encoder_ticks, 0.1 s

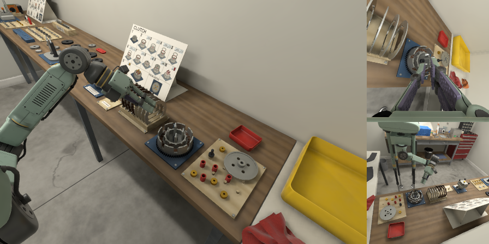R joints -99 63 57 123 79 83 -50, 629 194 169, 62 -46 -63, 25 -65 72, 11. Torso joints 618. Base. Camera 378 -246 547, 52 54 -66, 76 -64 8
916,2767,2692,3444,2952,2997,1482,11,618,0,0,2048

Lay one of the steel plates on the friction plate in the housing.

969,2898,2703,3403,2996,3065,1555,11,618,0,0,2048
